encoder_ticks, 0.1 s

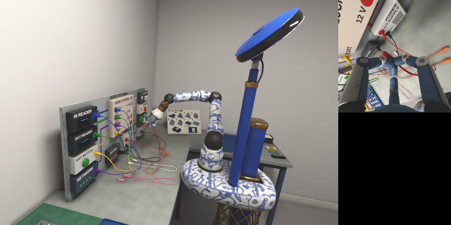R joints 94 49 99 114 127 -49 10, 521 -134 243, 52 13 -85, -83 -17 -53, 0, tips 0 -8 130, 8 1 135, -8 2 134. Torso joints 576. Base. Camera 137 1055 663, 19 -95 -24, -97 -22 8
3117,2603,3176,3343,3494,1490,2161,0,0,-8,130,8,1,135,-8,2,134,576,0,0,2048

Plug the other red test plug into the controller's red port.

3008,2578,3060,3239,3462,1504,2231,11,0,4,121,-17,-10,110,16,-9,111,576,0,0,2048
